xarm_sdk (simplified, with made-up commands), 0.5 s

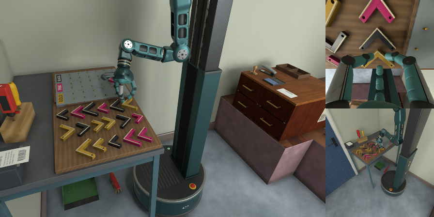R 327 26 929, 0 -1 -100, -50 -86 0, 32, tips 0 -25 152, 21 12 152, -21 12 153. Base. Camera 559 945 1487, -37 -75 -55, -91 40 6
arm.set_servo_cartesian([326.6, 25.9, 928.9, 179.8, -0.4, -30.2])
arm.set_gripper_position(183)
arm.move_thumb(0.0, -24.6, 152.2)
arm.move_index(20.5, 11.8, 152.5)
arm.move_middle(-21.0, 12.1, 152.6)
base.move(0.0, 0.0, 0.0)

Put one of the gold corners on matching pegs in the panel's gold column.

arm.set_servo_cartesian([326.5, 32.2, 917.3, 180.1, -0.1, -30.2])
arm.set_gripper_position(184)
arm.move_thumb(0.0, -24.7, 152.2)
arm.move_index(20.6, 11.6, 152.2)
arm.move_middle(-21.5, 12.1, 152.7)
